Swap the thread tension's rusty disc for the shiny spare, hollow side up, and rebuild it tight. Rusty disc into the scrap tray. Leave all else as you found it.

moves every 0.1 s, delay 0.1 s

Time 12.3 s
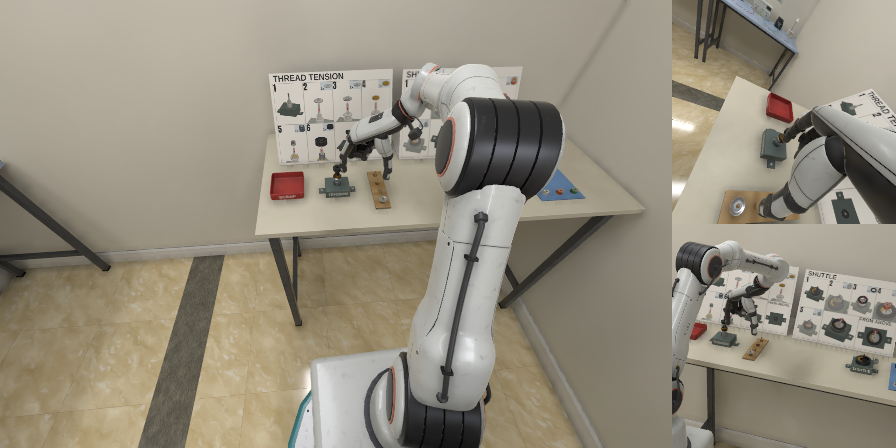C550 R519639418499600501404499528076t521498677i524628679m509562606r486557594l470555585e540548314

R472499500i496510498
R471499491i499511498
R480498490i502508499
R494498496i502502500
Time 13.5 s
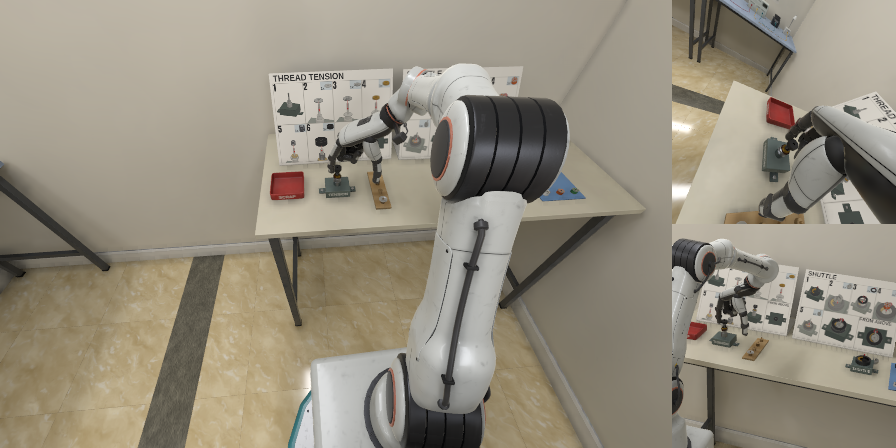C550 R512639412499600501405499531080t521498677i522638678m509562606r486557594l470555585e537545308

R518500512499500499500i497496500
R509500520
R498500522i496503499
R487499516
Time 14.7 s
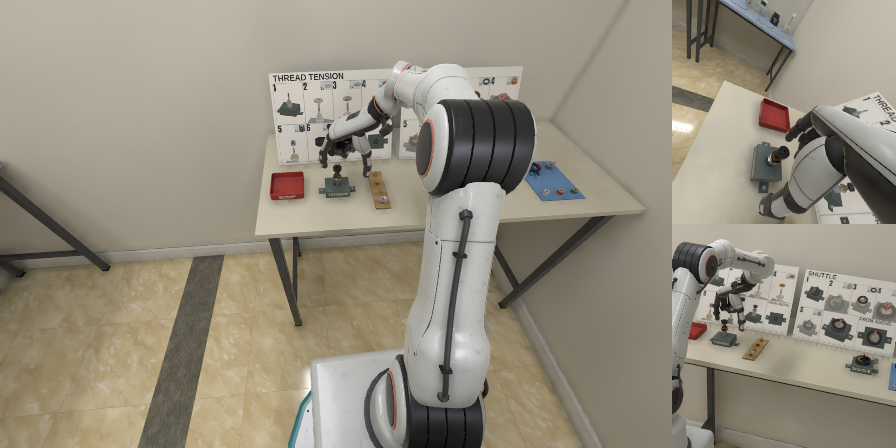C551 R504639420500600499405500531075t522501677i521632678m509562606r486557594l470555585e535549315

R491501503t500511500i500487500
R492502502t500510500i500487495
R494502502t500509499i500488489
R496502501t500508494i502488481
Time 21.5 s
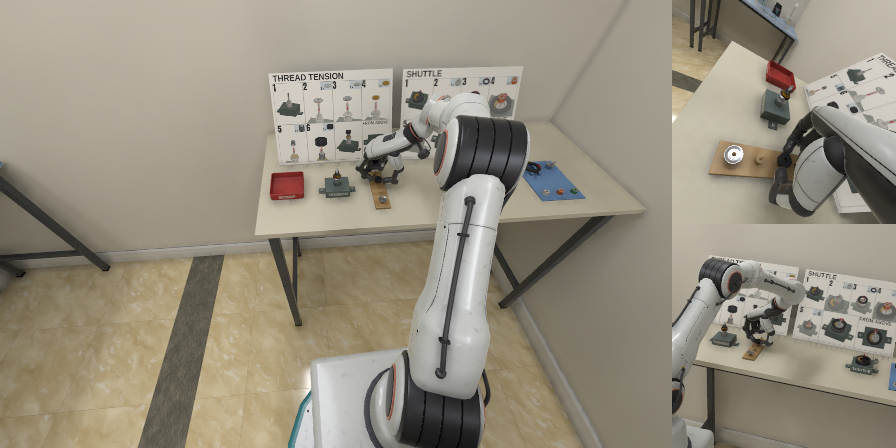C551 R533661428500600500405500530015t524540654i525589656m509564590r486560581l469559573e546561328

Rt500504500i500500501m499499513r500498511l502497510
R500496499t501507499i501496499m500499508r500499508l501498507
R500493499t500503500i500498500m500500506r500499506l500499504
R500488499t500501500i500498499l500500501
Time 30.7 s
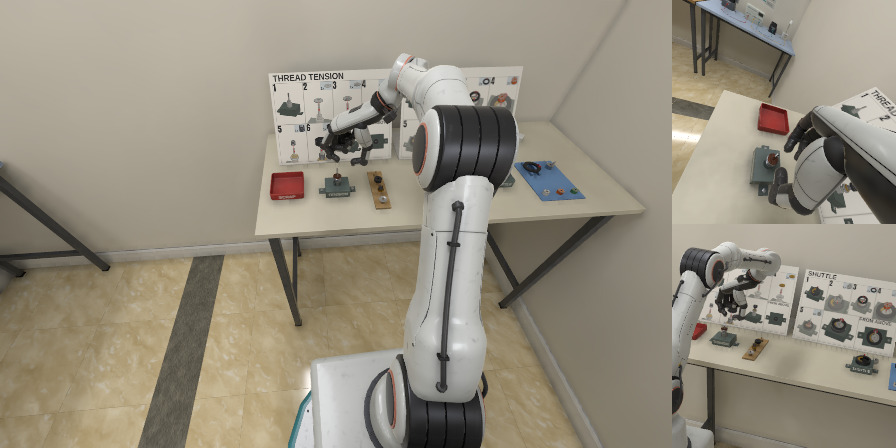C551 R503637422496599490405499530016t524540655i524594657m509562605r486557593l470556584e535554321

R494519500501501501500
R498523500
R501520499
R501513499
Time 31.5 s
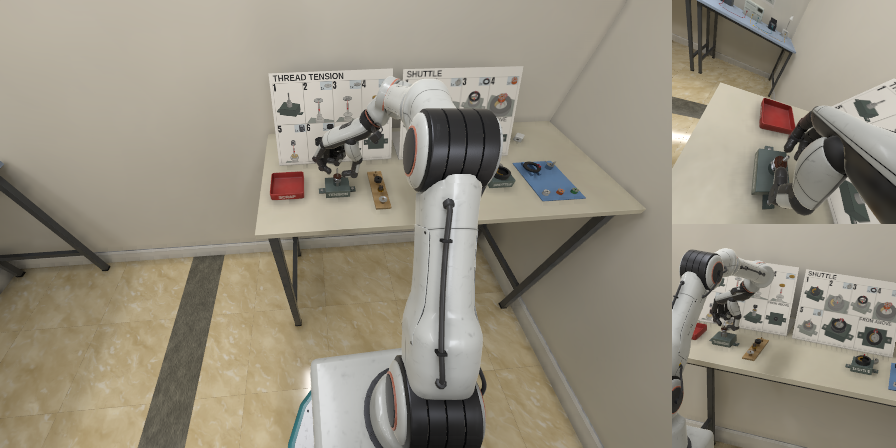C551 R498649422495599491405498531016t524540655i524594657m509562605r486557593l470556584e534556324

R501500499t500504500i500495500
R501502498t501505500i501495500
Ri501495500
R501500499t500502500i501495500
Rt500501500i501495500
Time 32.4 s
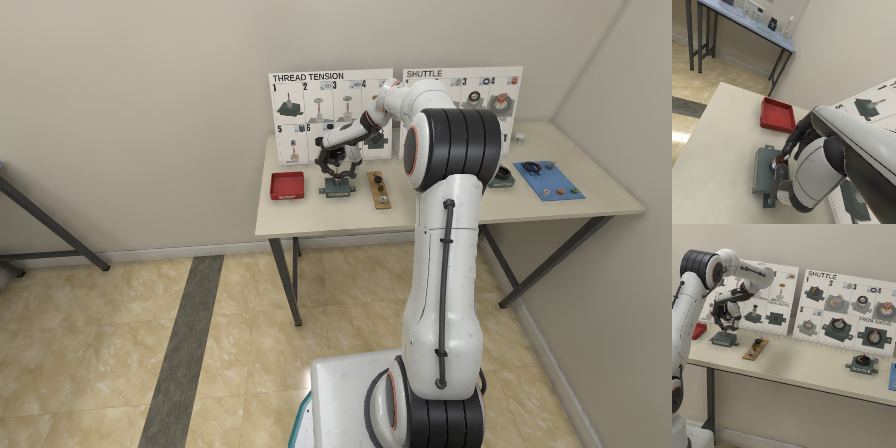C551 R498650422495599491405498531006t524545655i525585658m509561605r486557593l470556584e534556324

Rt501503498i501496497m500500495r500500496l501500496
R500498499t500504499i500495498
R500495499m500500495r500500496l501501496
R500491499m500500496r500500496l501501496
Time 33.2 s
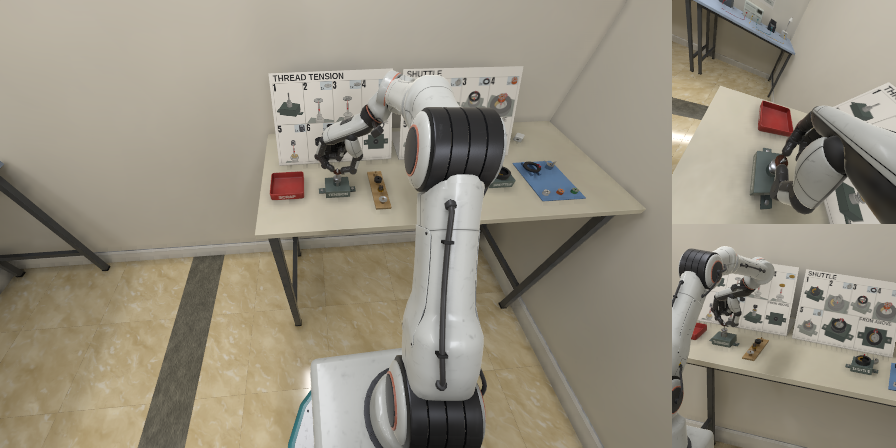C551 R498645422495599491405498531007t524545655i525584657m509562595r486558585l470557577e534555322

R493478499501503502500
R485482500501507504500m500501498r499502498
R470488502502508504500
R456497503502508504500
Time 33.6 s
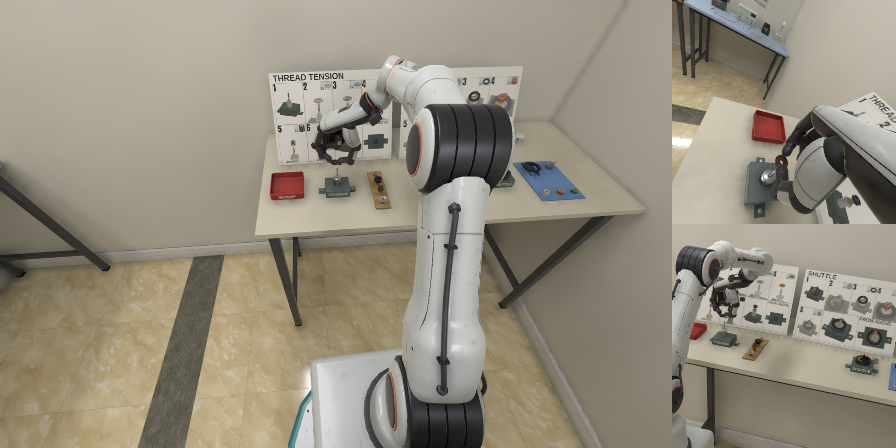C551 R496637422493599492406496534007t524545655i525584657m509563592r486558582l469558574e533552319

R448506504503509504500
R448513504503509504500
R449519504504509505500
R453524504504509505500
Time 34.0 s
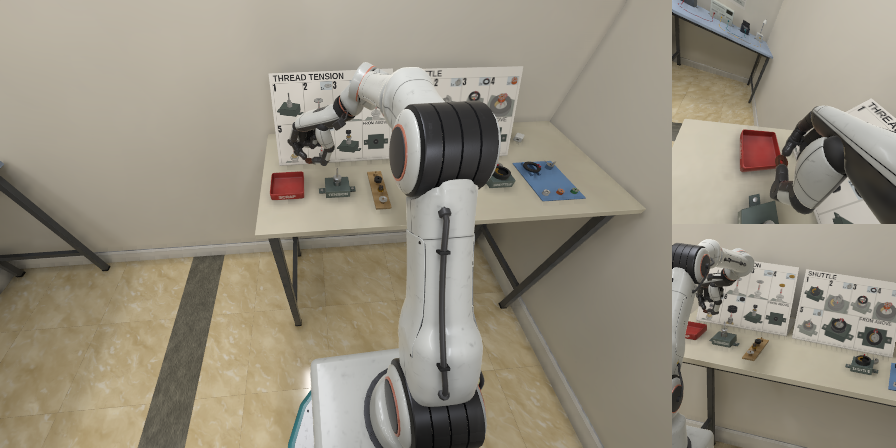C551 R477637424487599495412490546007t524545655i525584657m509563592r485560582l469558574e527551317

R460529502504509505500
R471530502504509505500
R484525501504509505500
R494519500504509505500
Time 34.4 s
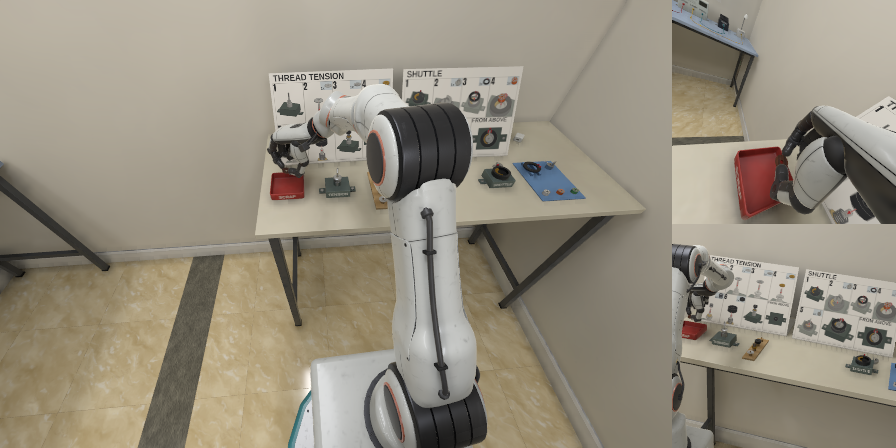C551 R456649426480598501420483558007t524545655i525584657m509563592r485560582l469558574e521552318

R499509499
hold
hold
hold
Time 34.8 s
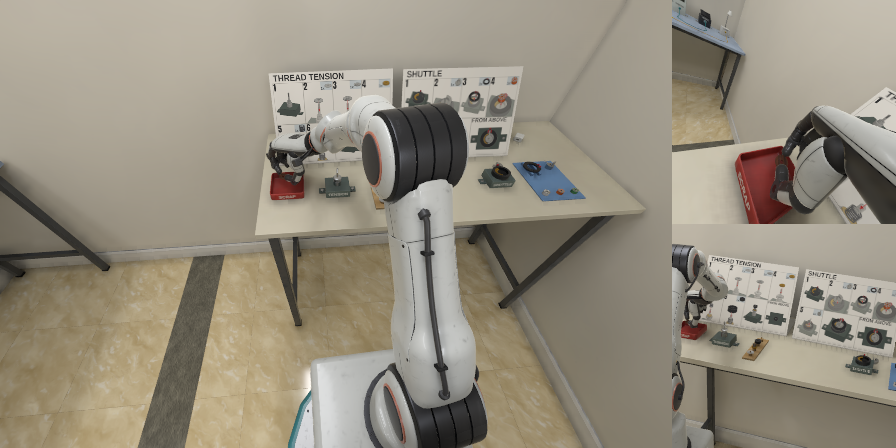C551 R454655427476597506426478563007t524545655i525584657m509563592r485560582l469558574e520552317

R501505499
R502511499500501500500
R501515499
R501514499i501497499
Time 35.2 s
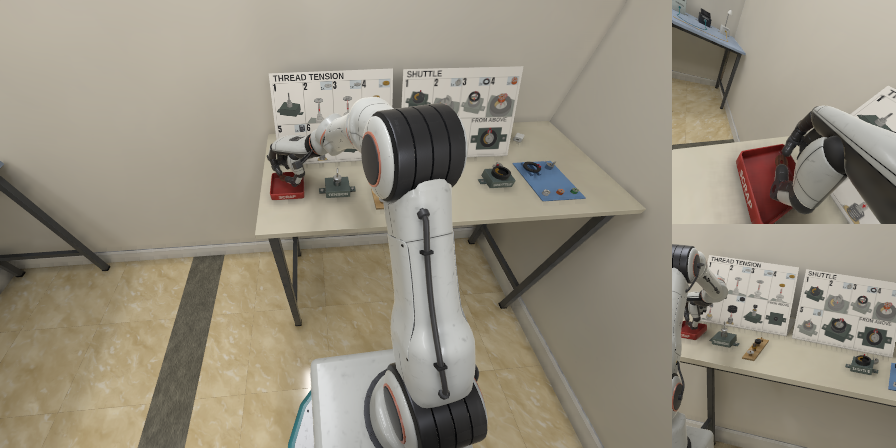C551 R454657427476597506426478563007t524545655i525584657m509563592r485560582l469558574e520552318

R501509499t500501500i500499500
R501503500t500499500i500501500
Rt500498500i500501500
R501500499t500497500i500503500
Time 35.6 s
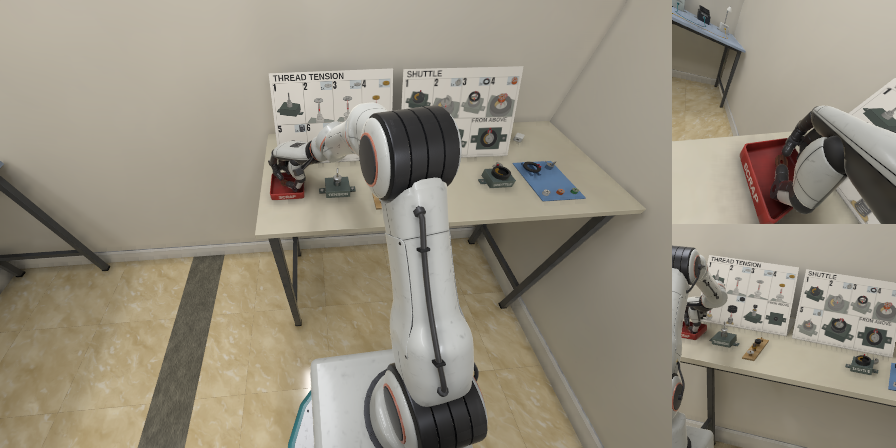C551 R454662427476597506426478564007t524545655i525584657m509563592r485560582l469558574e520554320

Rt500496500i499506500m500499506r500499503l500499502
Rt500499500m500500508r500500505l501496504
Rm500500509r500499505l501498507
Rm500500507
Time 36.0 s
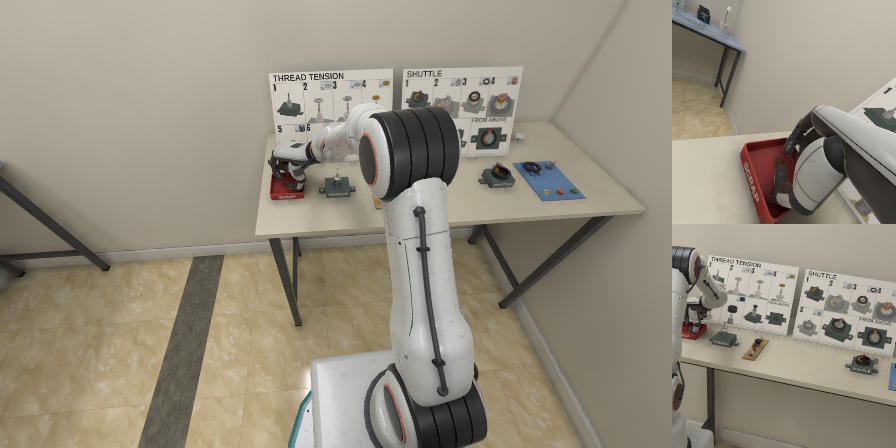C551 R454662427476597506426478564013t524541655i524590657m509562597r486559585l469556576e520554320

R501498499t500499499i500501499m500499505r500500503l500501504
R501496499t500498499i500502499m500500503r500500503l500500503
R501492499t500498500m500500502r500500503
R501486499r500500503l501500502
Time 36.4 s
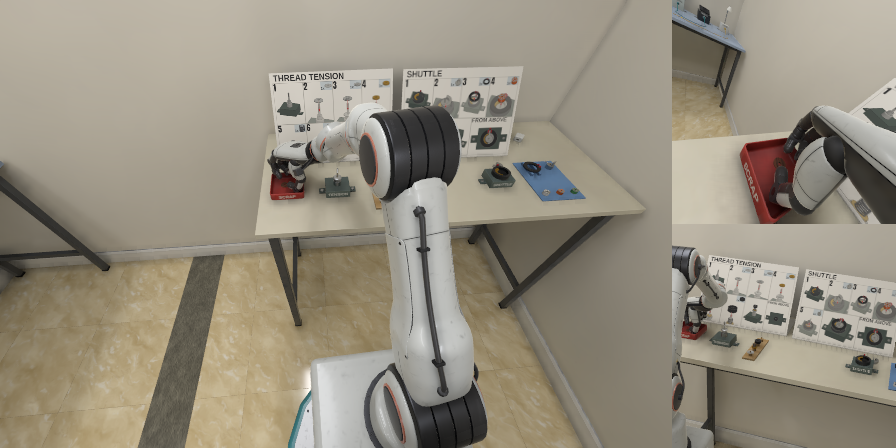C551 R454662427476597506426478564014t524541654i524592656m509562604r486559590l469556582e520554319

R501481499
R503476499500498499500r500499502
R507475498499496498500
R519471495499495497500r500499501
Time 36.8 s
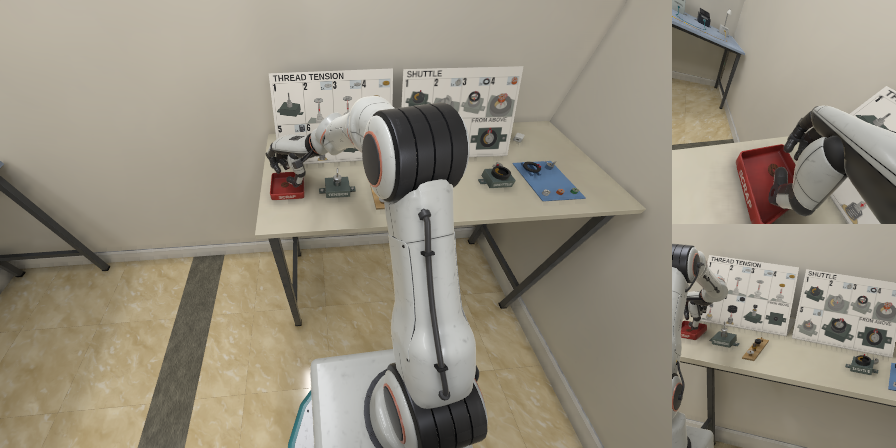C551 R454654427477597506425478563016t524540655i524593656m509562605r486558593l470555584e520552317

R531470491498494497500
R542471489498494498500
R547478488498494498500
R549486487498495497500
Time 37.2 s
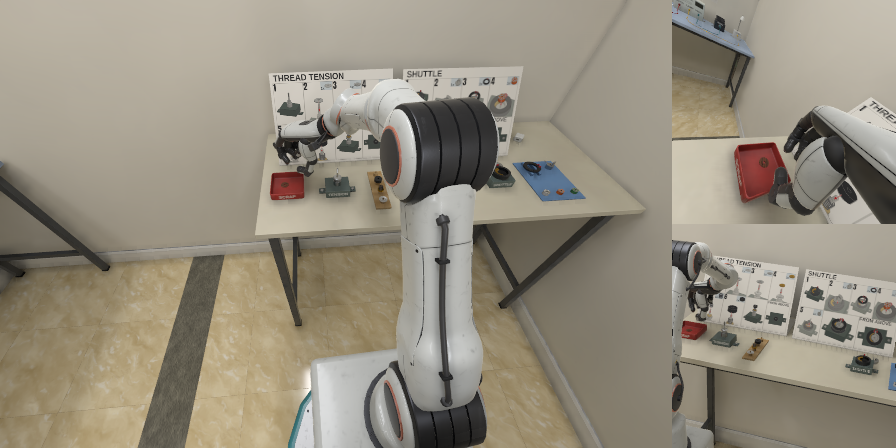C551 R464643424480598504420481558016t524540655i524593656m509562605r486557593l470556584e526547312

R552490487497495497500
R553494486497494497500
R553497486497494497500
R551501486497494497500
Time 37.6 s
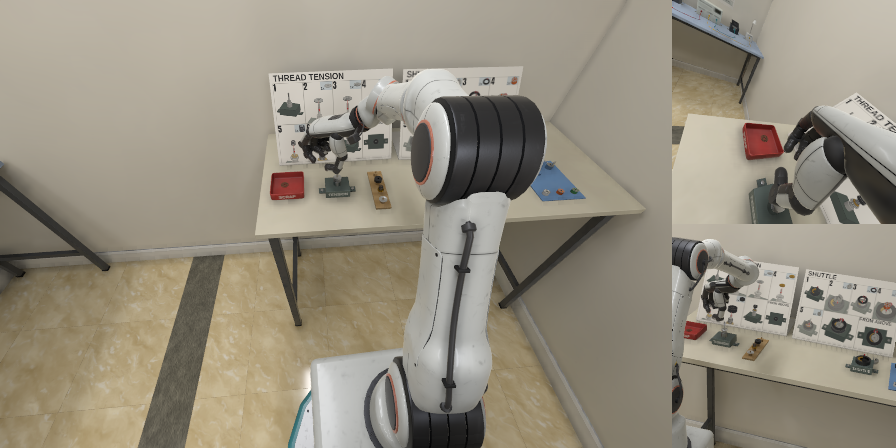C551 R486638419483598501416485552016t524540655i524593656m509562605r486557593l470556584e533545308

R552504486497494497500
R552507486497495497500
R552511487497495497500
R549517488497494497500
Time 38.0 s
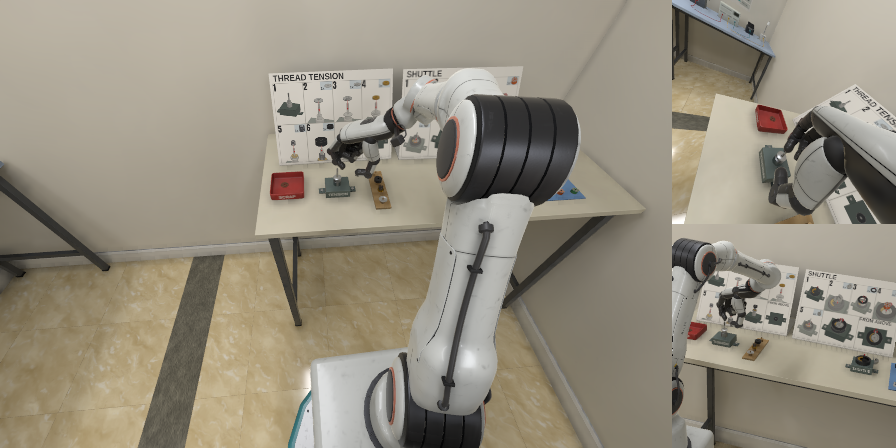C551 R511639412487599497411489544016t524540655i524593656m509562605r486557593l470556584e539544307

R545523488497494496500
R538528489497494496500
R527530492498494497500
R516526496498495497500
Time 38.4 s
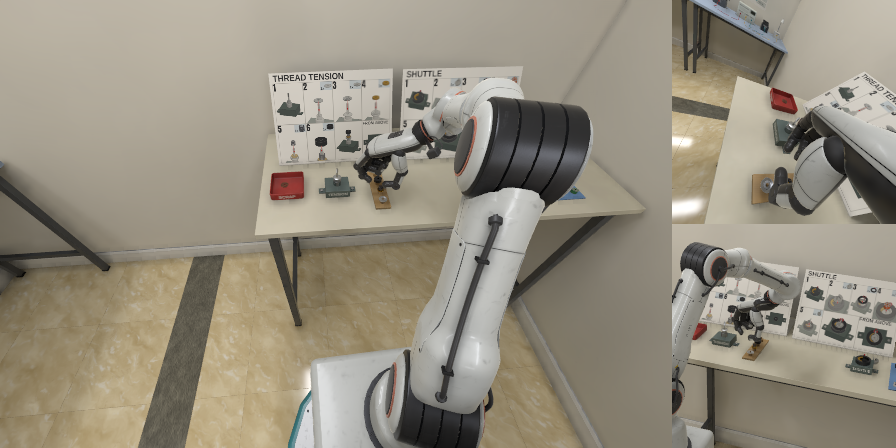C551 R528646408490599494408493538016t524540655i524593656m509562605r486557593l470556584e545547311

R506519498498495497500
R501509499
R500503499
R500499499500500499500
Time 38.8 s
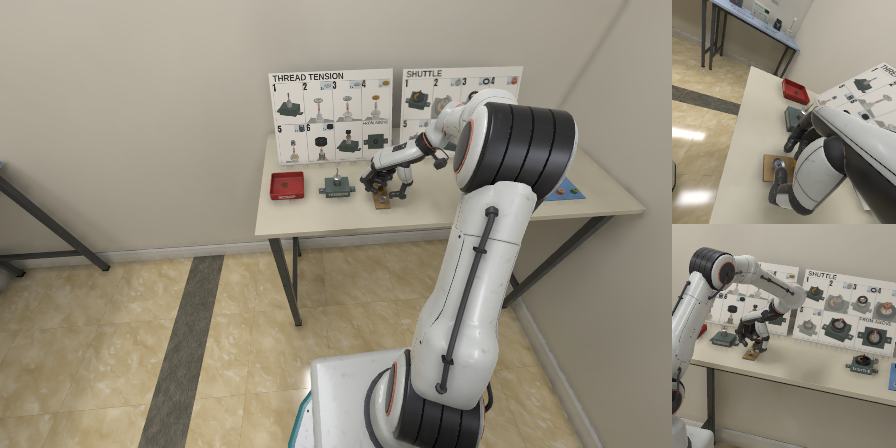C551 R535657406494599491405497531016t524540655i524593656m509562605r486557593l470556584e547551316

hold
hold
R500502499
R500505499
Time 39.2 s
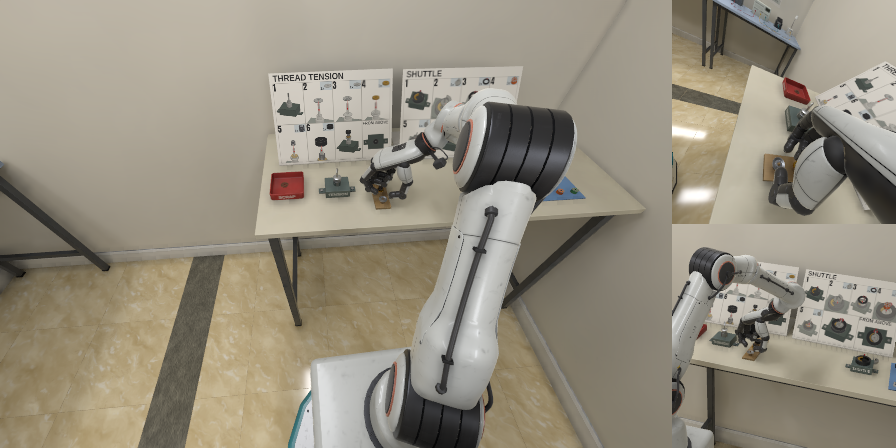C551 R535657406495599491405498531016t524540655i524593656m509562605r486557593l470556584e547551316

R499507499
R499507499t500503500i500497500
R500505499t500505500i500495500
R500502499
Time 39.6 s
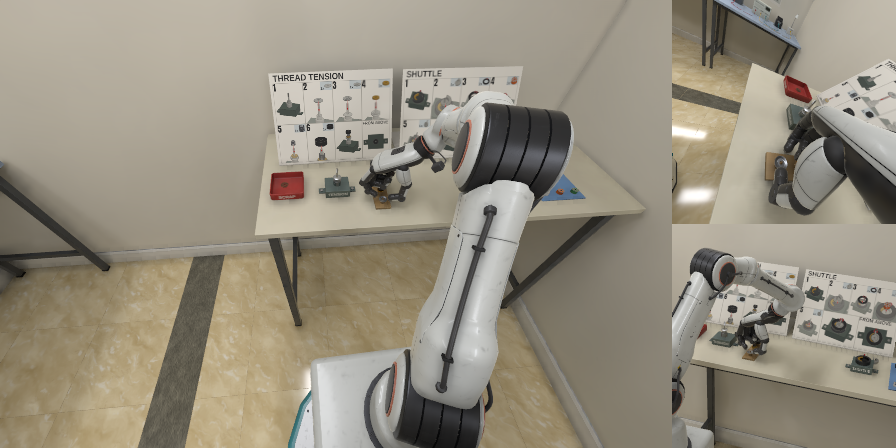C551 R534660406495599490405498531015t524540655i524593656m509562605r486557593l470556584e547552317

R500501499t500503500i500495500
R500500499i500495500
Rt500502500i500495500
Rt500498500i500495500
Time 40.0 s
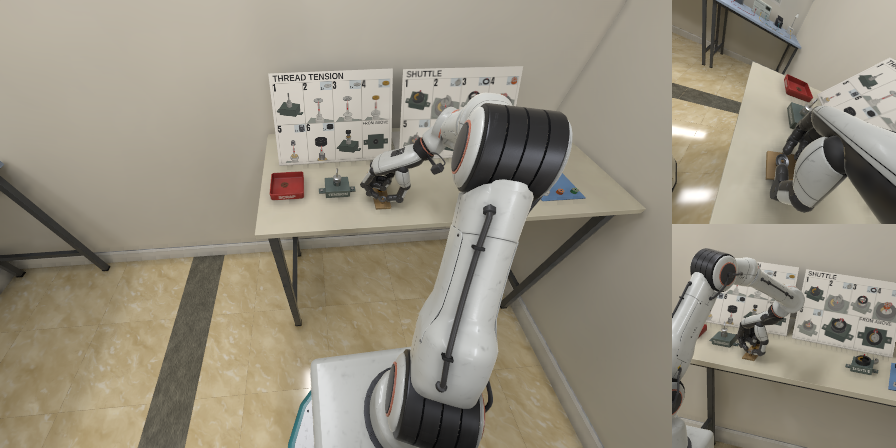C551 R534661406495599491405498531007t524545655i525587657m509562605r486557593l470556584e547552317

Rt500499500i500499500
Rt501502499i501498499m500500499r500500499l500500499
Rt501504499i501497498m500499495r500500496l501500496
Rt501505498i501496498r500500496
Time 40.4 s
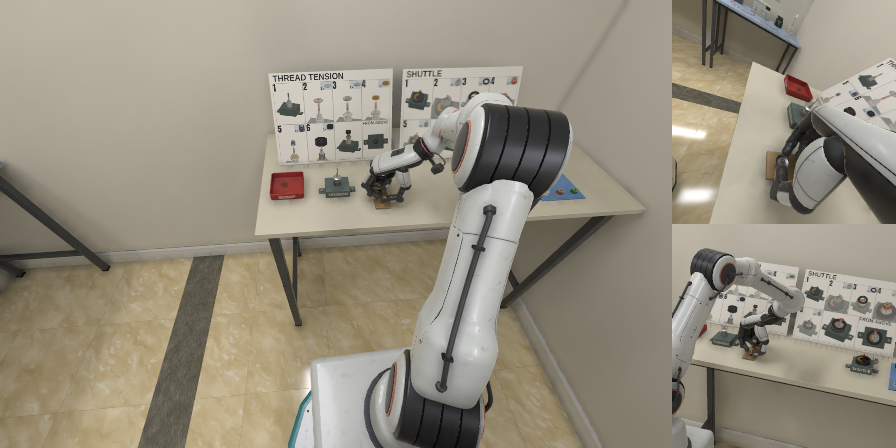C551 R534661406495599491405498531007t524544655i525584657m509562605r486557593l470556584e547552317

R500499499m500500495r500500496l501501496
R500496499m500500495r500500496l501501496
R500493499r500501496
R500488499m500500496r500501496l500501497
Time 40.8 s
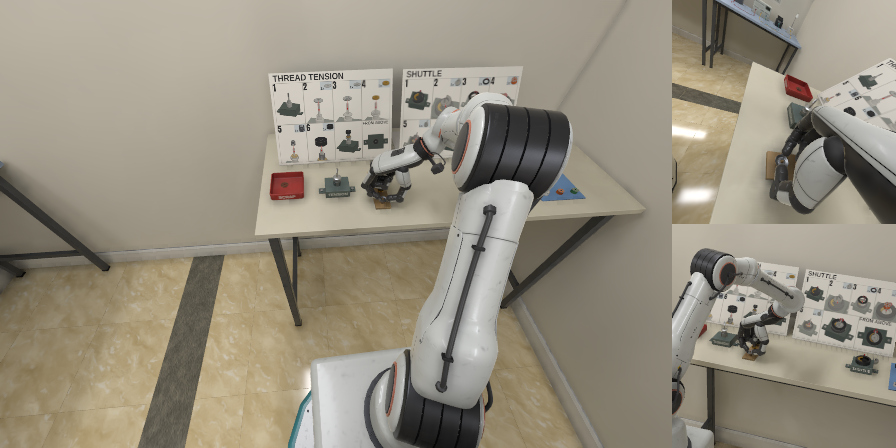C551 R534660406495599491405498531007t525544655i526584657m509561598r486557588l470556579e547552317

R500483499m500501496r500501496l500501497
R498478500
R494476502m500501498r499502498l500501498
R484472506
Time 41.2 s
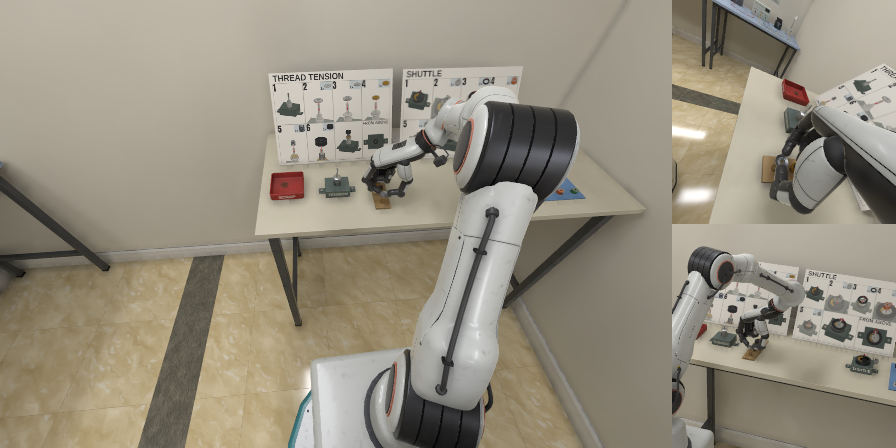C551 R534654406495599491405498531007t525544655i526584657m509562593r486558583l470558575e546550315

R474469510
R465471514
R459477516
R456483518
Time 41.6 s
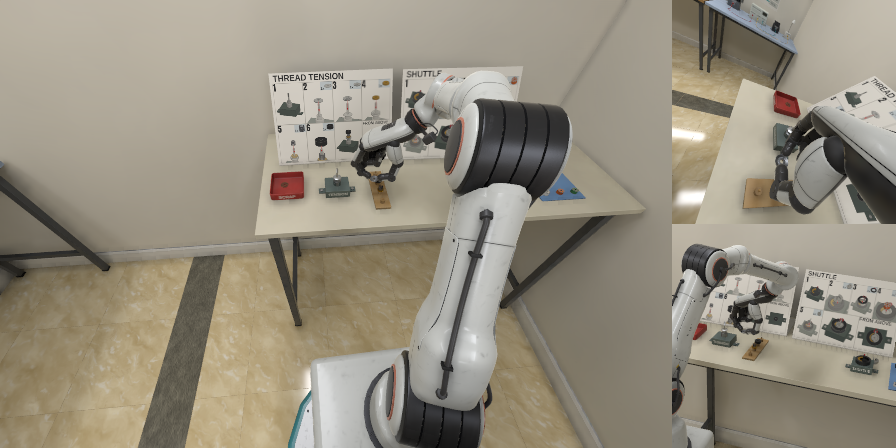C550 R524641411496599491405499531007t525544655i526584657m509562592r485560582l469558574e542549314

R455488519
R459495517
R465501514
R478506509
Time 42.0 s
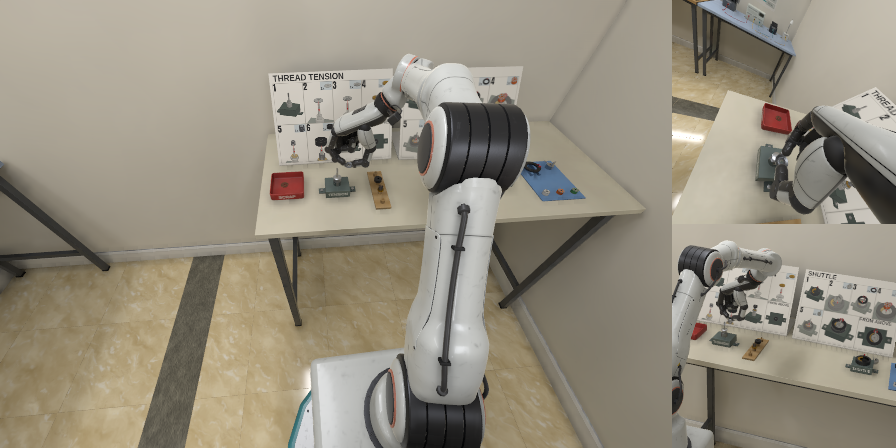C551 R505636419496599490405500530007t525544655i526584657m509562592r485560582l469558574e536552319

R489508504
R497506501
hold
R501500499501500501500
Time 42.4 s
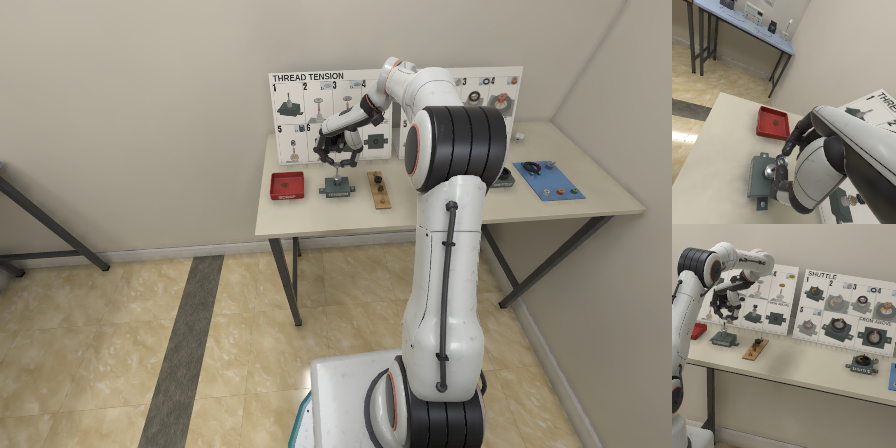C551 R498639422496599490405499531007t525544655i526584657m509562592r485560582l469558574e534554321

R501499499
hold
R501501500
R501504501
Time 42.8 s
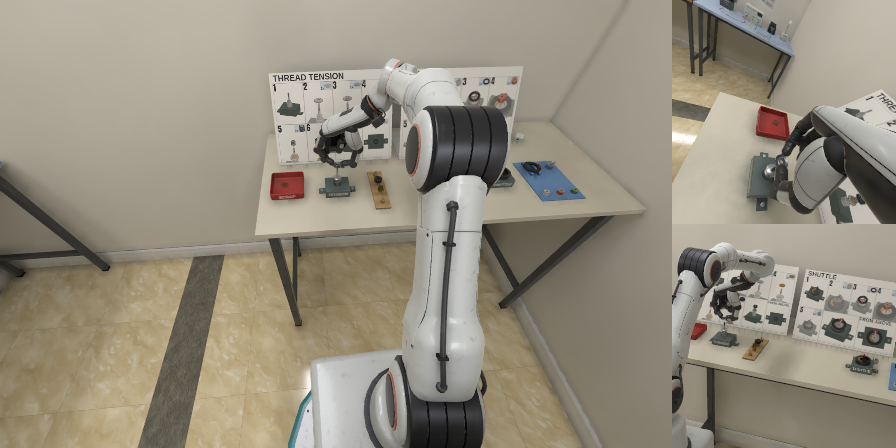C551 R498639422495599491405498531007t525544655i526584657m509562592r485560582l469558574e534554321

R501505501
R501505499
R500505499
R500505499
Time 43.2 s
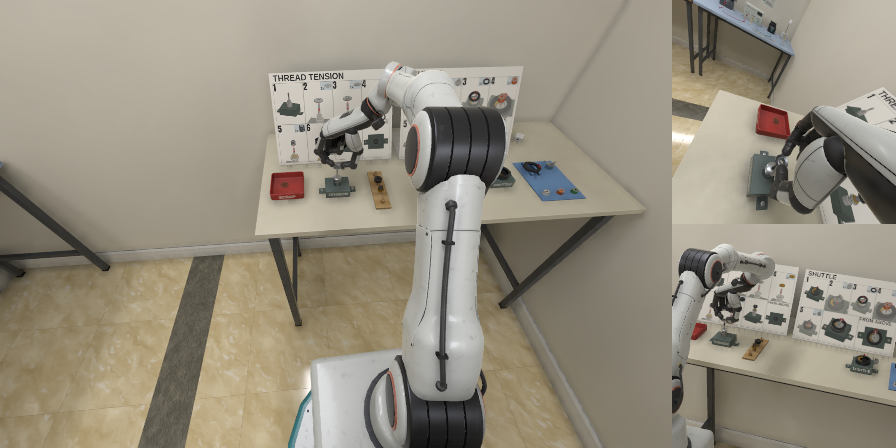C551 R498642422495599491405498531007t525544655i526584657m509562592r485560582l469558574e534555322

hold
hold
hold
R501505499
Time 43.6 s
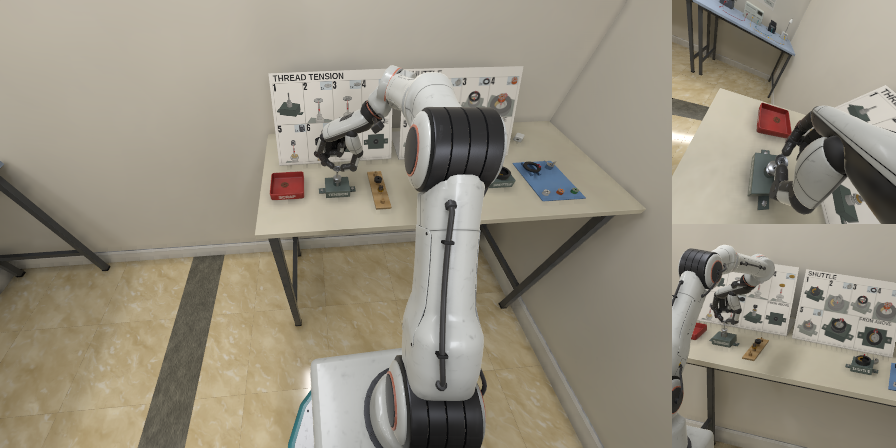C551 R498643422495599491405498531007t525544655i526584657m509562592r485560582l469558574e534555322

R501511499
R500514499
R500512499t500504499i500497499m500501499
R500509499t500501500i500499500m500500499
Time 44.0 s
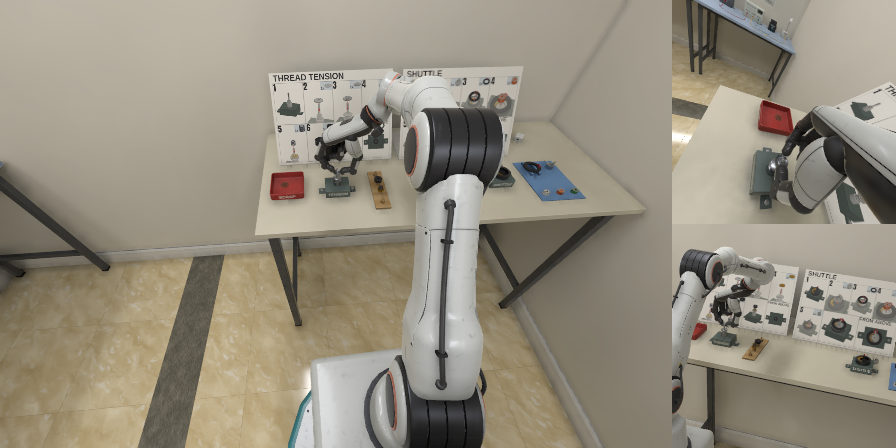C551 R498646422495599491405498531007t525545655i526584657m509562592r485560582l469558574e534556323

R500504499t500499500i500501500m500499500
Rt500498500m500499501
R501499499t500497500i500503500
Rt500496500i499506500m500500505r500499503l500499502
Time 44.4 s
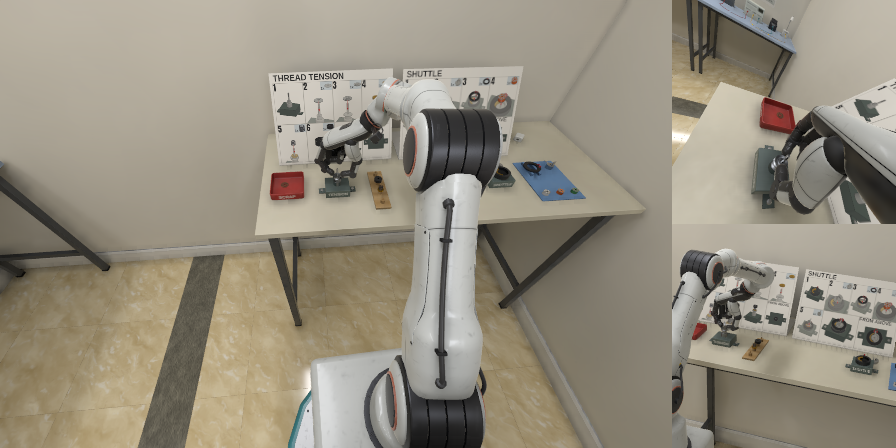C551 R498650422495599491405498531007t525544655i526585657m509562592r485560582l469558574e534556324

Rt500499500m500500508r500500505l500500504
Rm500500509r500499506l500499505
Rm500500507r500500505l500500504
R500494499m500500505
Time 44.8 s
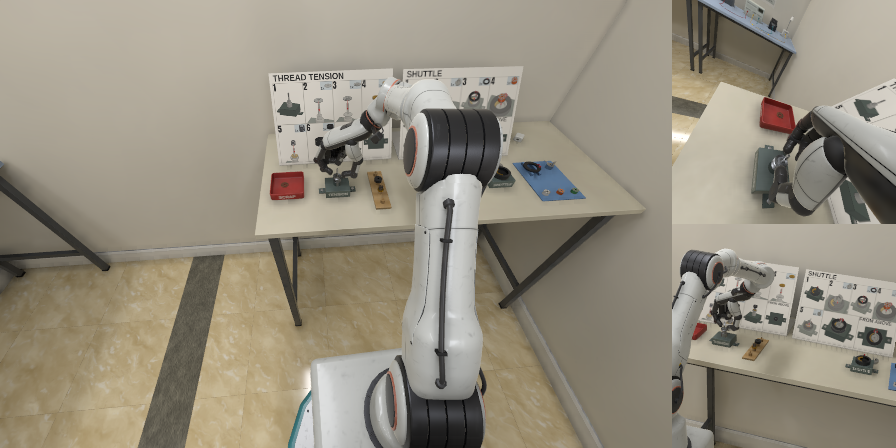C551 R498650422495599491405498531013t525541655i525590657m509562599r486559586l469558577e534556324

R500488499r500500503l501500502
R500480499r500500503l501500502
R501476499
R506476499r500499502l500499502
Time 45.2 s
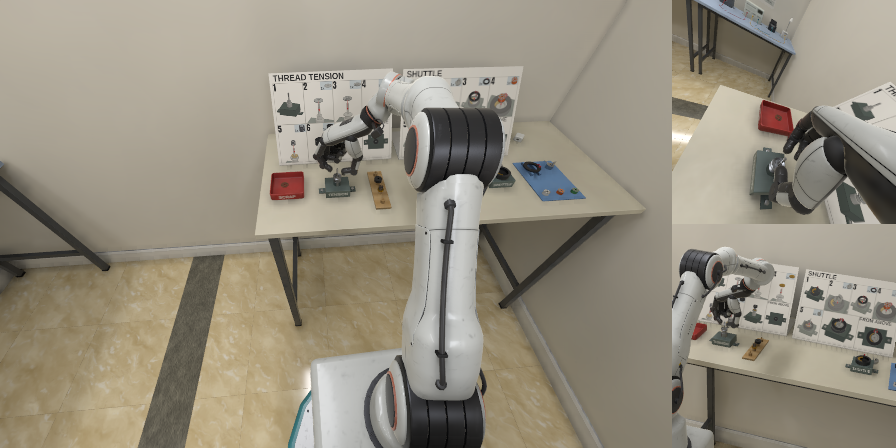C551 R498645422495599491405498531013t525542655i525591657m509562605r486559591l469557581e534555323

R512481497
R525488495r500499501
R537496494r500499501l501499501
R543504493
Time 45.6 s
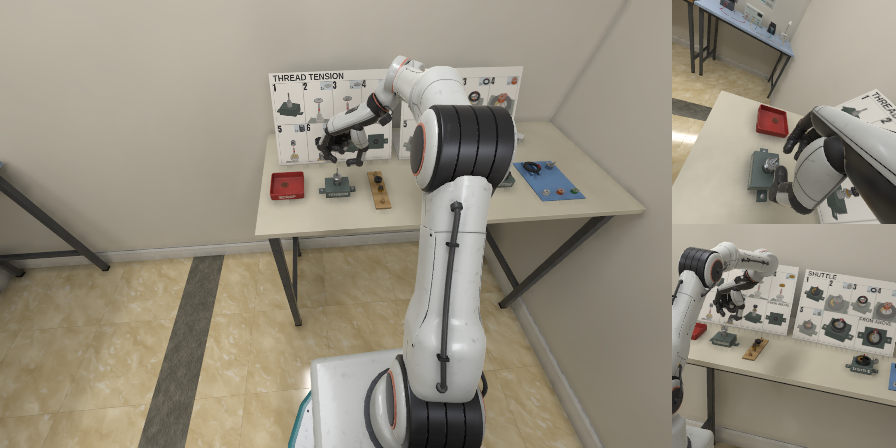C551 R504637421495600491405498531013t525542655i525591657m509562605r486558593l469556583e536553320

R546512493l501499501
R543519493
R541524493
R531526494
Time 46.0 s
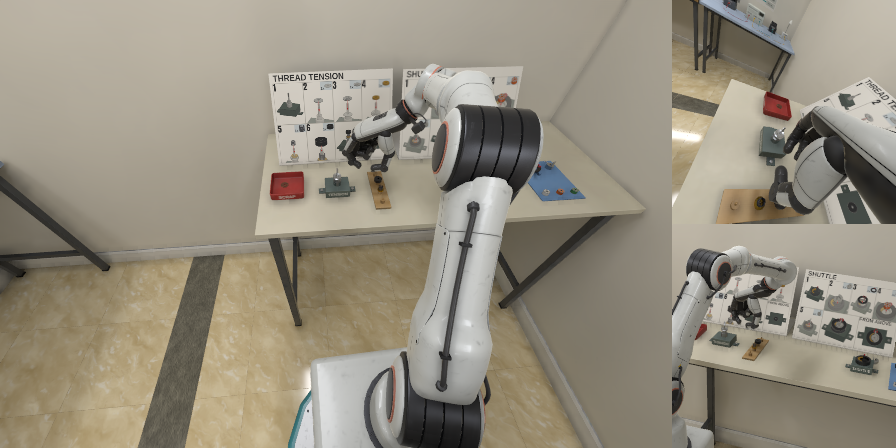C551 R521641419495600492405497531013t525542655i525591657m509562605r486557594l470555584e543554320

R522526496
R512522497
R504514498
R501507499
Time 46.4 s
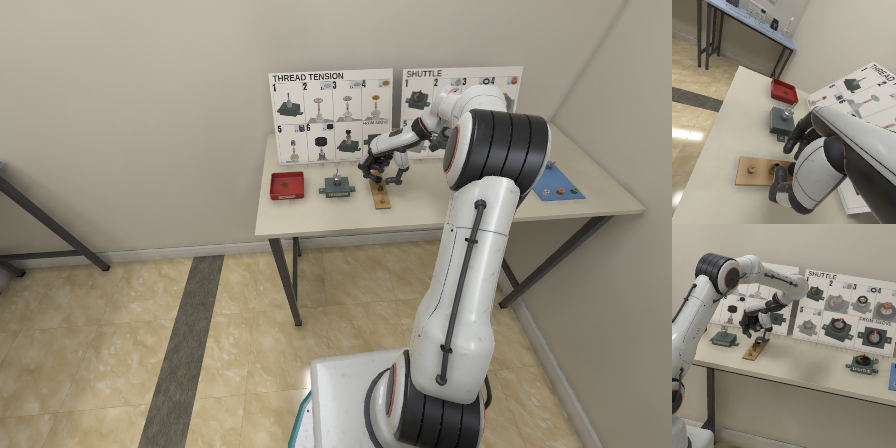C551 R533653417494599491405497531013t525542655i525591657m509562605r486557594l470555585e547556323

R500501499500500499500
hold
hold
R500503500
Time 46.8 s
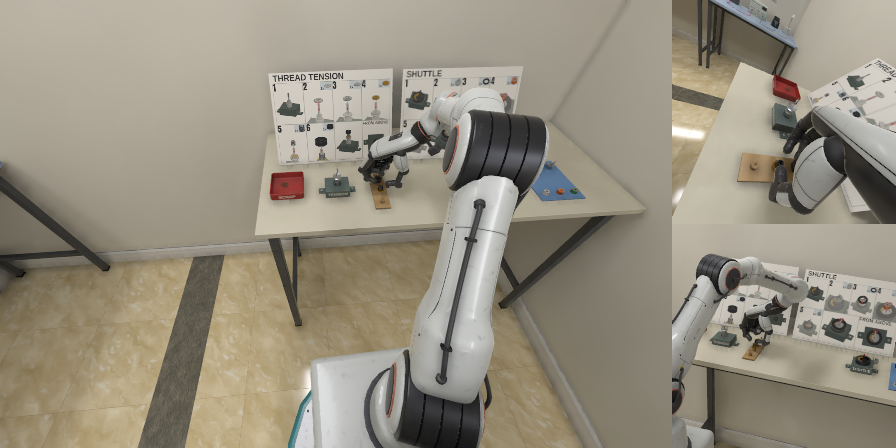C551 R533655417495599491405498531013t525542655i525591657m509562605r486557594l470555585e547557323

R500507500
R500509500
R501509499t500503500i500497500
R501507499t500505500i501494500
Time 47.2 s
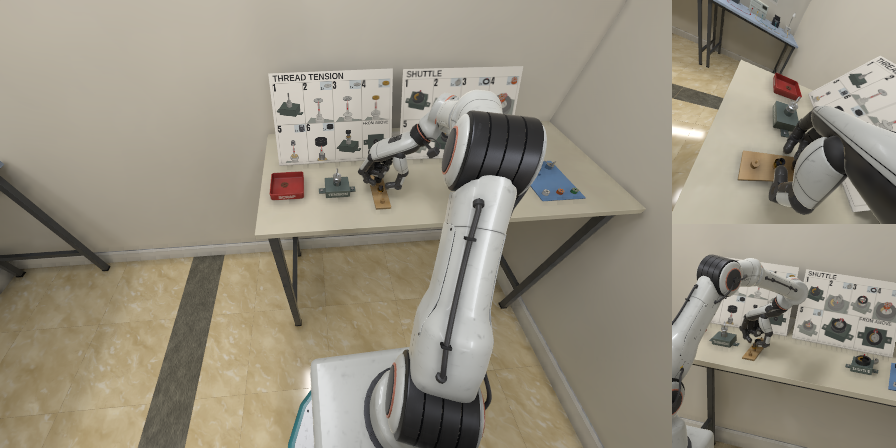C551 R533657417495599490405498531013t525542655i525591657m509562605r486557594l470555585e547558324

R500503499
Rt500503500i501494500
Ri500494500
R500500499t499502500i500494500
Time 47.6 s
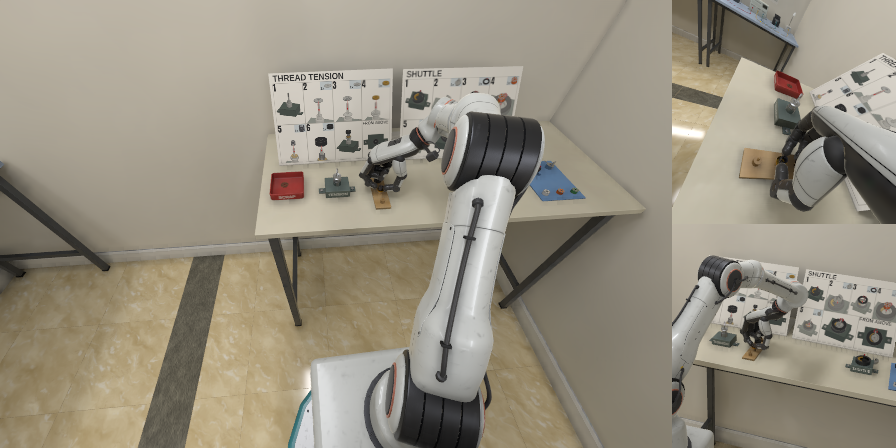C551 R534660417495599491405498531005t525547655i526585657m509562605r486557594l470555585e548558325

R500500499t499503500i500494500
Rt500501499i500498499
Rt501503497i501496497m500500497r500501497l500501497
Rt501504497m500499495r500500496l501501496
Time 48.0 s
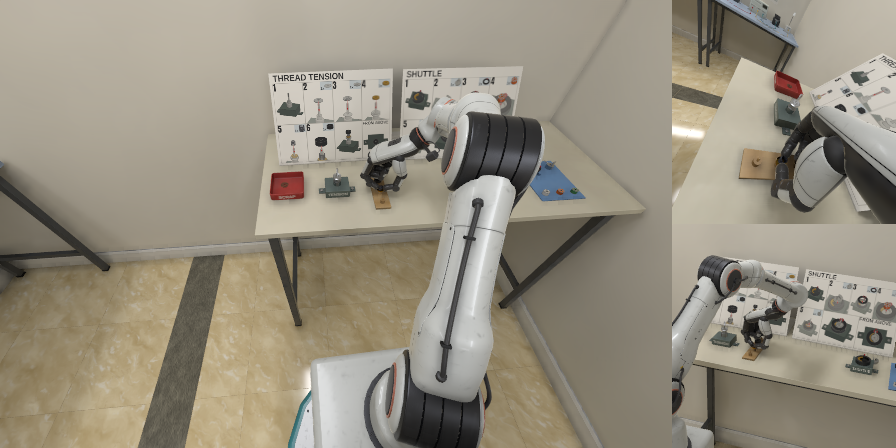C551 R534660418495599491405498531002t524547656i526581658m509562605r486557594l470555585e548558325

Rt501506498i501495498r500500496
R500498499m500500495r500500496l501501496
R500495499m500500495r500500496
R500490499m500500496r500501496l500501497
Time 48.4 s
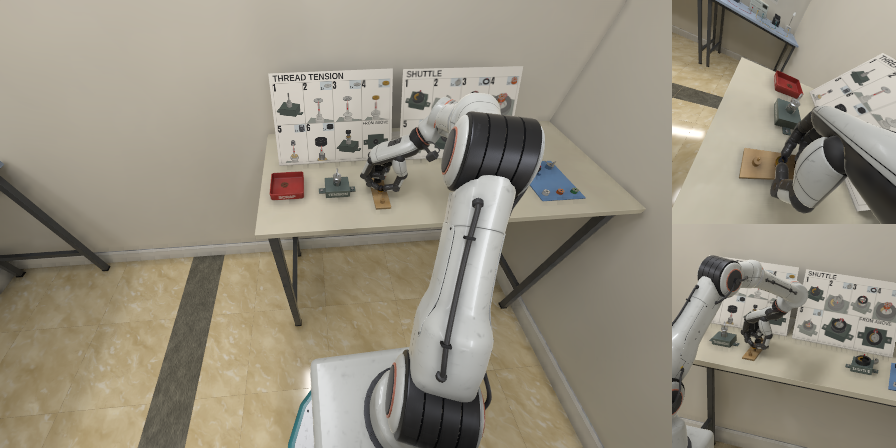C551 R534660417495599491405498531002t525547655i526581658m509561598r486557588l470557579e548558325

R500484499m500500496r500501496l500501497
R500479499
R500476499m500501497r500501497l500501497
R500475499
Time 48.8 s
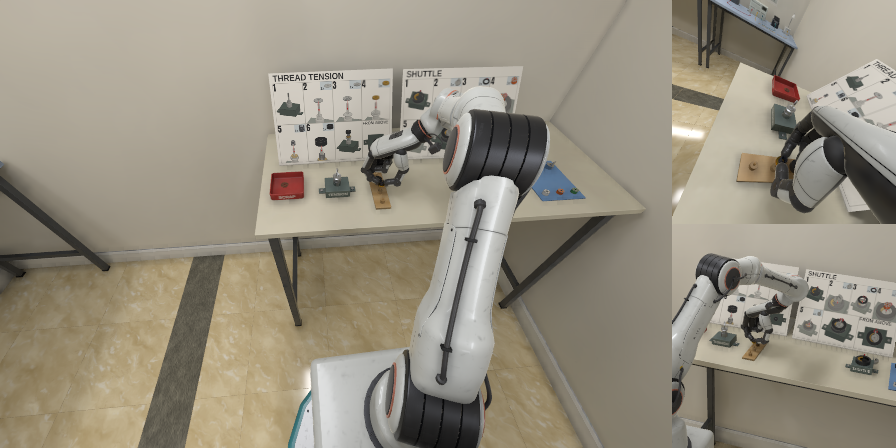C551 R534653417495599491405498531002t525547655i526581658m510561593r486558584l470558576e547557323

R498477499m500502498r500502498
R493478500
R483477502
R473476503
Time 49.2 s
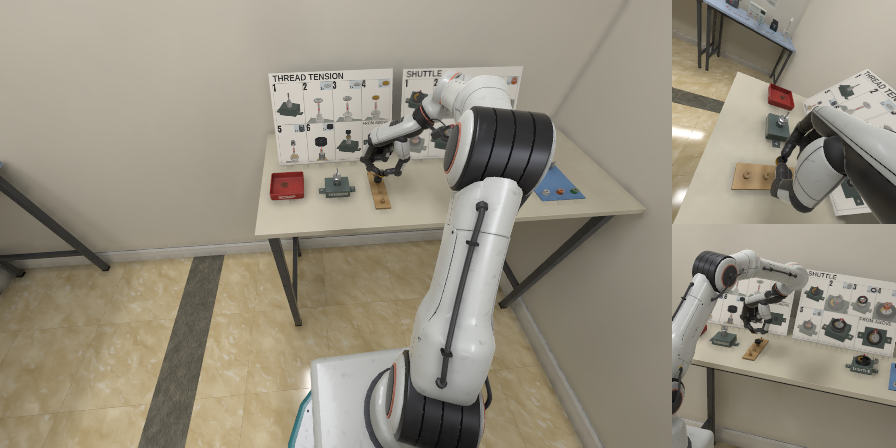C551 R532643418495599491405498531003t525547655i526581658m510563591r486560582l469559574e546554321

R463479504
R457485505
R454491505
R456497505
